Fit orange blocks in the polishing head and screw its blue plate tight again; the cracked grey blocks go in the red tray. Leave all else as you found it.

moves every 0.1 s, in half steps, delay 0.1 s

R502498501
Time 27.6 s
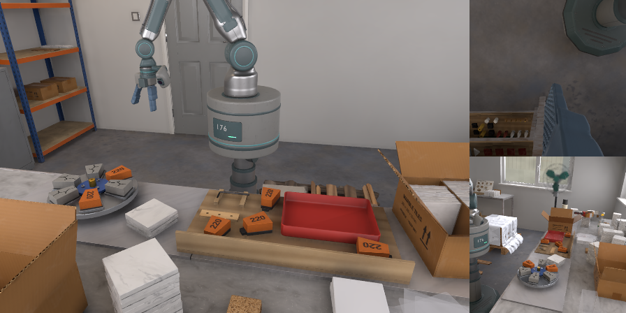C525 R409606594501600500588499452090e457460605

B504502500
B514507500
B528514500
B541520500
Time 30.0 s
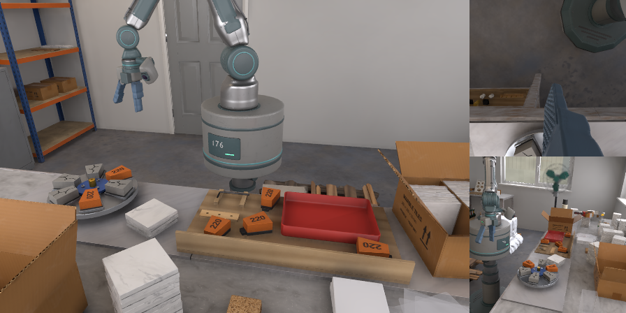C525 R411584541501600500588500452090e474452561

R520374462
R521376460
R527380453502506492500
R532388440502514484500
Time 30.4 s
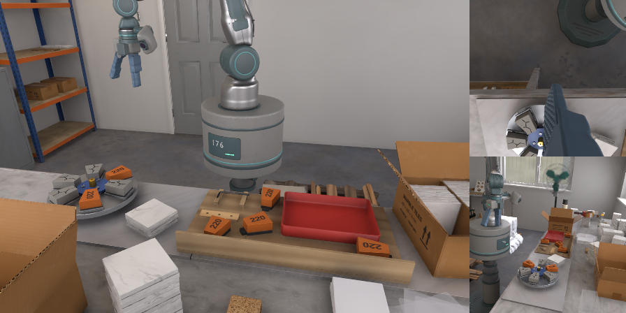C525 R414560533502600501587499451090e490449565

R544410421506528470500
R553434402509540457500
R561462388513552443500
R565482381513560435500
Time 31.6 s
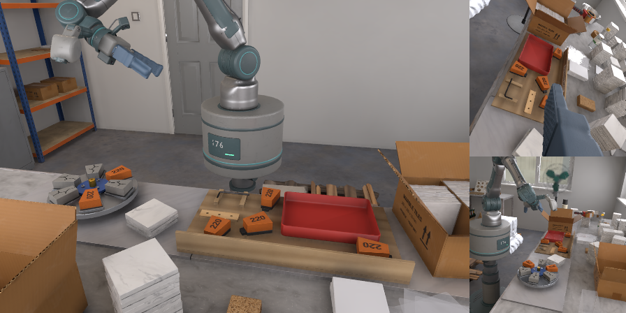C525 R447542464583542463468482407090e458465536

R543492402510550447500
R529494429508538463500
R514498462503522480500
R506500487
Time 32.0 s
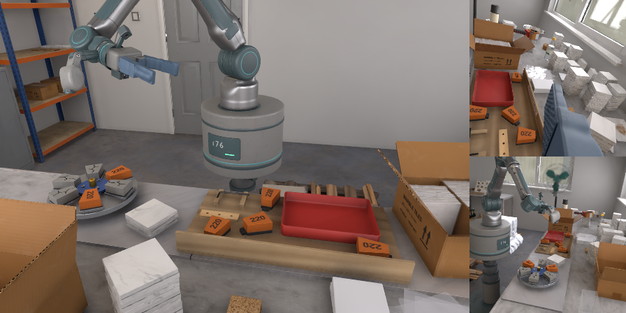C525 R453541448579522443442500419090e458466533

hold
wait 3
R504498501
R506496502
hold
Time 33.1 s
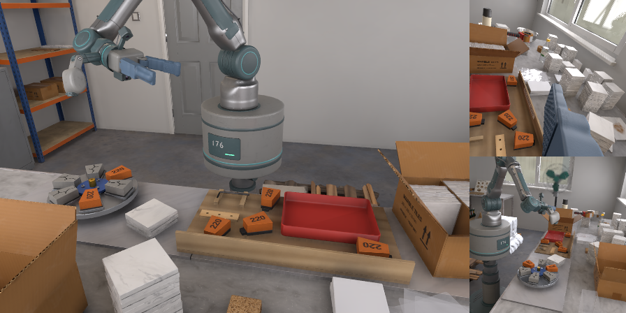C525 R454541449579522443442499419090e459466533

R589500538495472526460
R608502547493466533460
R619516552495462536460
R612530553495462534472
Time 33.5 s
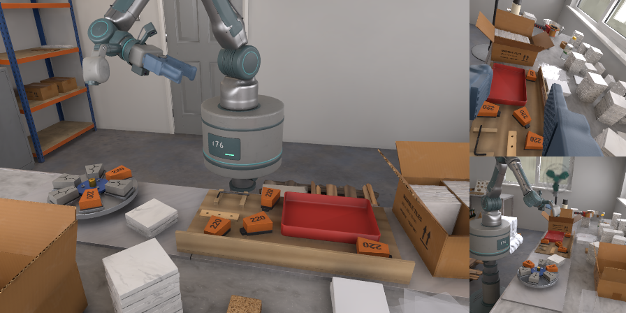C525 R474543457584537460462486408050e471459537

R592552543497468526500
R568572532497478520500
R542588520499488512500
R526594513
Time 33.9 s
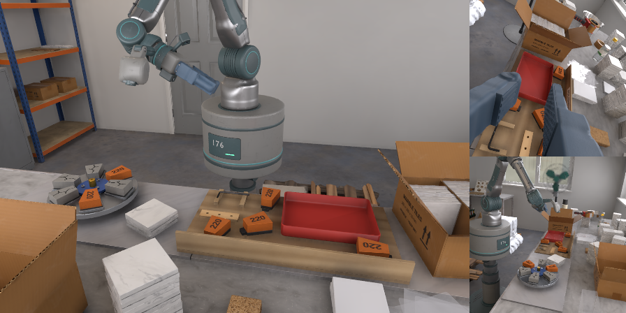C525 R489556463583549473481479404030e476458535

R514596508500498500500
R513598507
R511598507
R513598507
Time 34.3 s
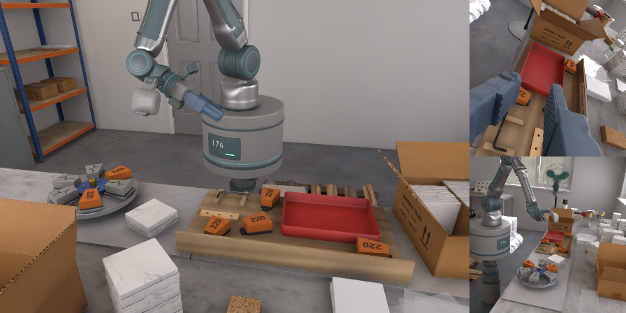C525 R492576464584548474482479404030e469466524

R513598507
R513600506
R511600505
R511598505
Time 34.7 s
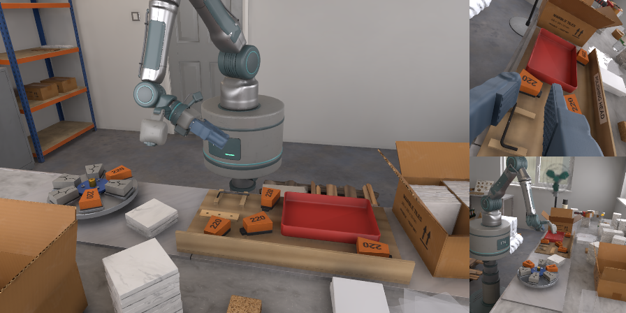C525 R494596465584548473481479404030e461477512

R511598507
R513594507
R511582505
R509560504
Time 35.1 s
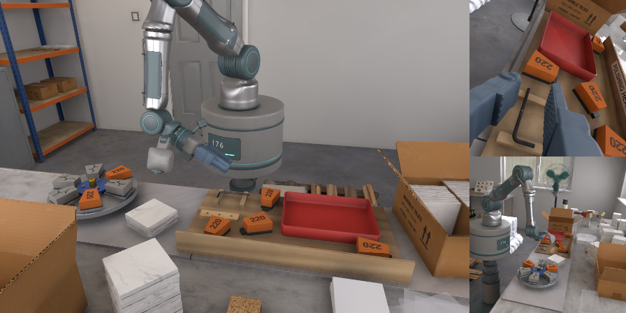C525 R496615466584548474482479404030e455492502

R503534503
hold
hold
hold
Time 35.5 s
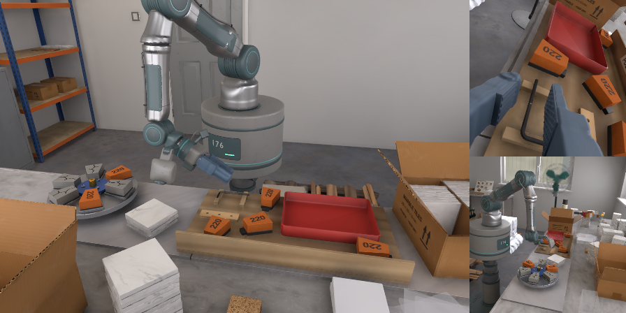C525 R497620467583548473481479404030e454495500

hold
hold
hold
R499496502
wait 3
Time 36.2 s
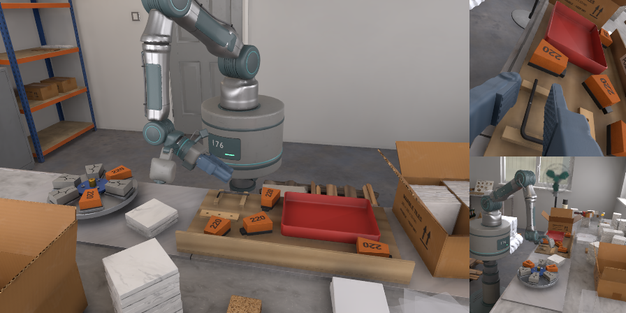C525 R496620467583549473481479404030e454495500

R506516500500500500483
R512534501
R516546500
R516542500
R516536500499500502500
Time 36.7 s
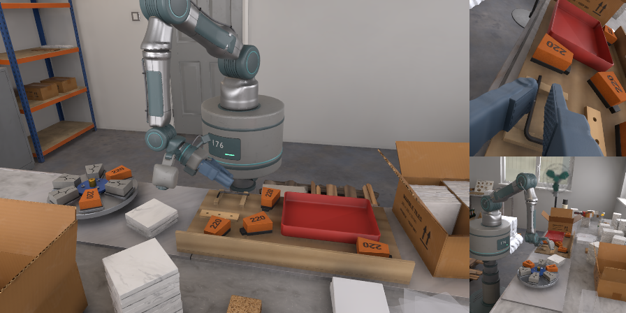C525 R498627466583548474481480404013e453502496

R516528500
R515520500
R510514501
R506508502
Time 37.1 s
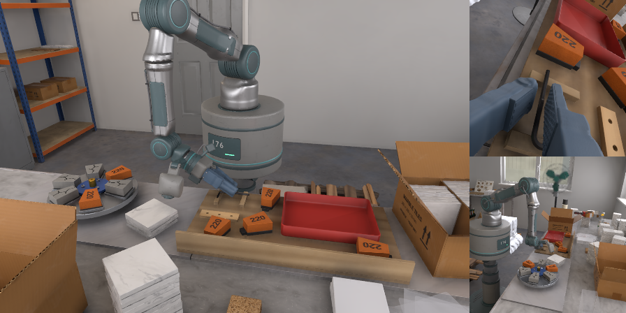C525 R501632466583549474482479404013e454506493

hold
R501500502500500500487
hold
hold
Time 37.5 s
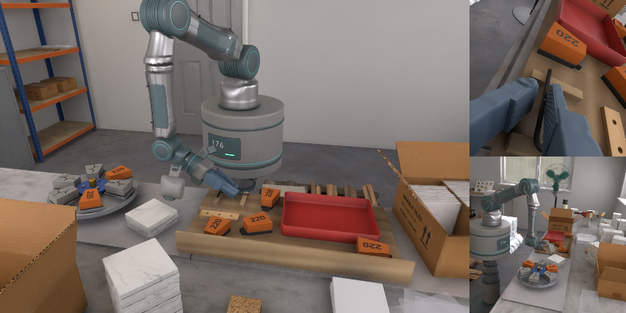C525 R502633466583549474481480404013e454507492

hold
hold
hold
R502494501
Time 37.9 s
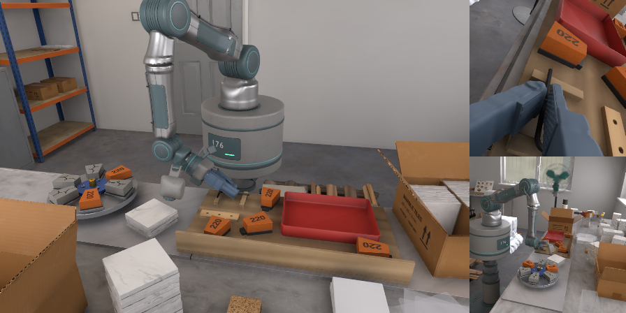C525 R502633466583549473481479404004e454507492

R501476502
R501454502
R501442502
R501444502
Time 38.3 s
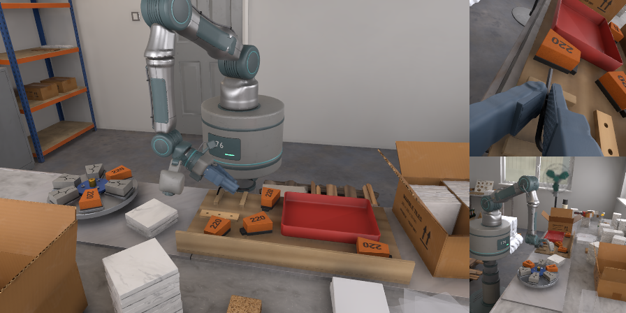C525 R502626466583549473481479404004e456500495

R502464501
hold
hold
hold
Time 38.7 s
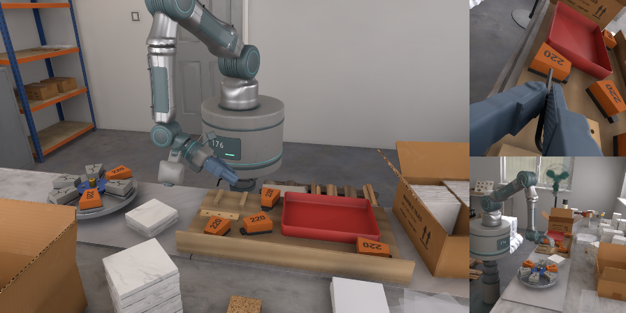C525 R502622466583549474482479404004e457496497

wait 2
R500478494501500502500
R496462482504498509500
R495466474514492533500
R492484469524486558500
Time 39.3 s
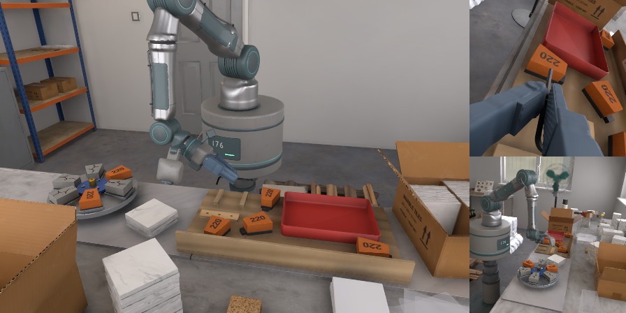C525 R501618464581553475483481403004e463489500

R488498466528482576500
R484504465524478583500
R481504464515476583500
R481502462508474579500
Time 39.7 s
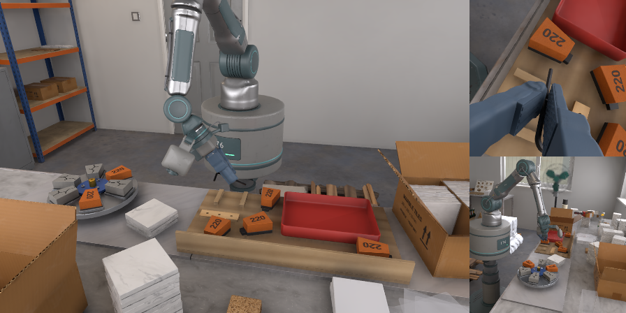C525 R499618458547588498503496400004e485476503

R483500464501478573500
R484500467495480567500
R483498471489480563500
R484498473486482560500
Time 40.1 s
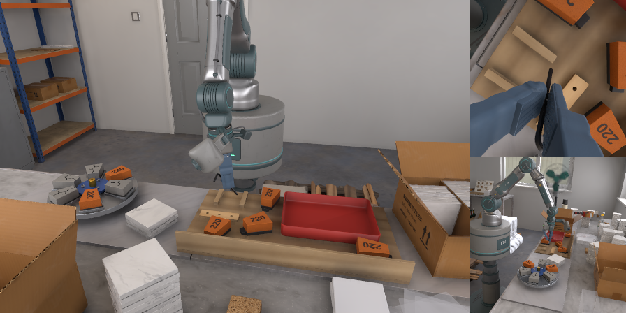C525 R495618450501600502519502402004e500474502

R484496473485486558500
R486496474483488557500
R486502474483490549500
R489510479486492538500
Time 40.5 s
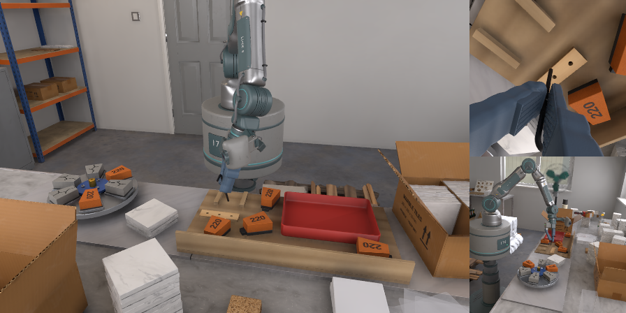C525 R493618445467594492527502404004e510476501

R491510487492496523500
R495504497497498512500
hold
R499498504
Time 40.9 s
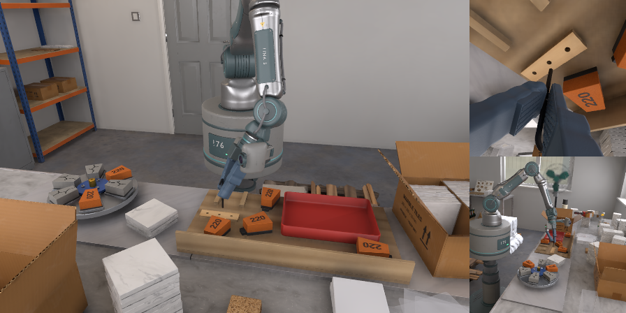C525 R491619441451586485531501405004e516480497

hold
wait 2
R497498503
R497498505
hold
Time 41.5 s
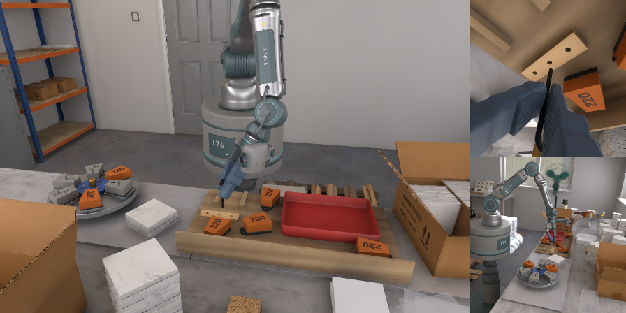C525 R491620441450586485531501405004e516481497

hold
hold
R495512503498512499500
R490526506499522498500
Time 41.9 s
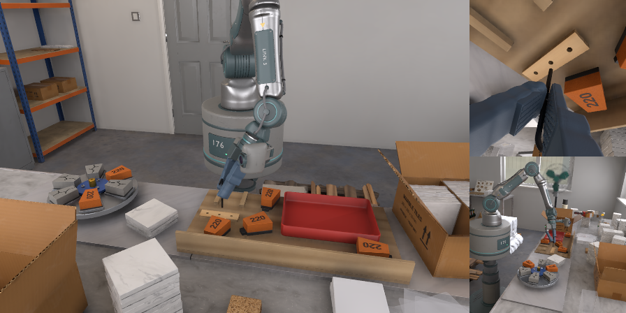C525 R491620442450586486528501404004e516481496

R489528503500518500500
R492516500
R494508500498500499500
R494504500
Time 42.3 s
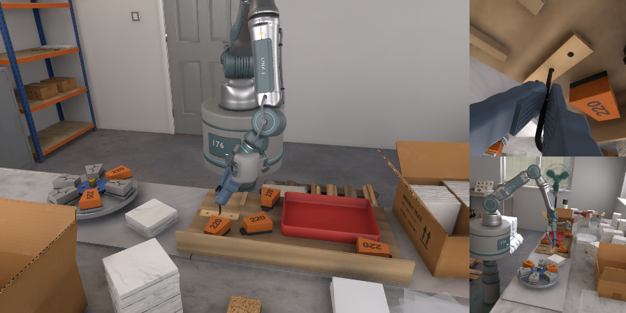C525 R489625442449586490521501402004e516485493

R496506501
R499506502
R501504502
hold
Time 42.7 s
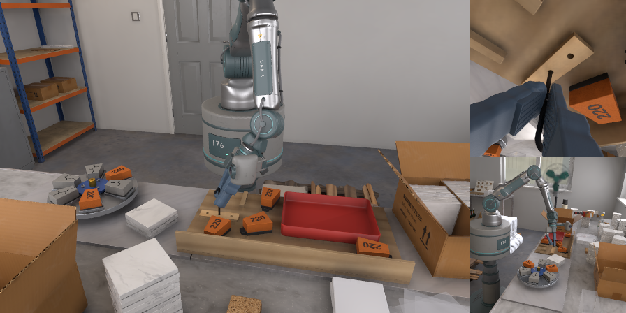C525 R489626441450586489521500402004e515486492

hold
hold
R498500499511500499500
R499502496519500497500
R498504493526500496500
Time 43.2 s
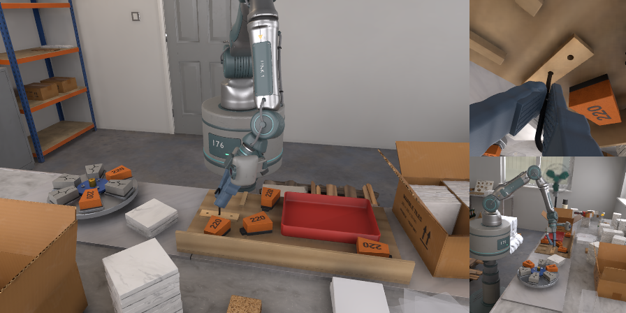C525 R489627441450586493521504402004e515488491

R497502495524500496510
R499500498516500496500
hold
hold
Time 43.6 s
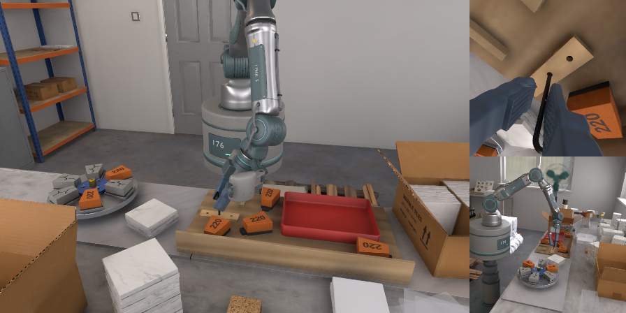C525 R488628440453588506521518404016e514491488

hold
hold
hold
hold
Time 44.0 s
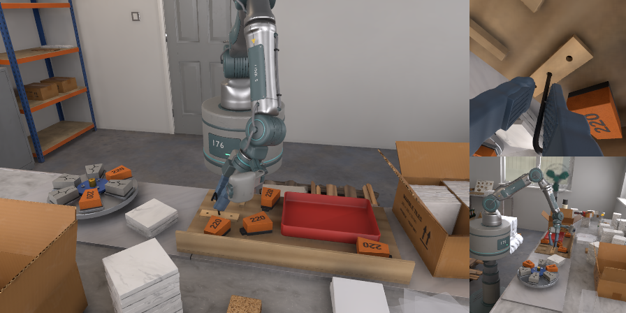C525 R489628440453588505521517404016e514490488

R506486500
R514472495
R520450495
R518434494500498500500
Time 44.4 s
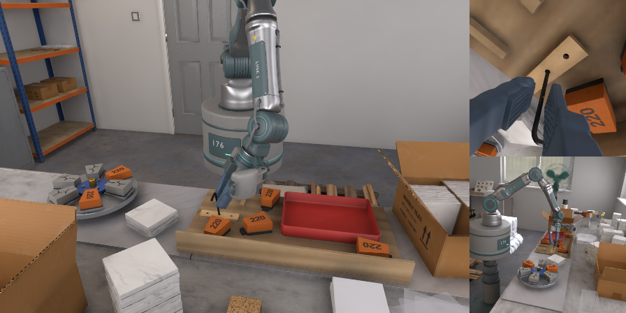C525 R491623439453588505521517404016e515488490

R508426494506486493500
R496430493511470482508
R489456493520450470500
R491482494525434461500
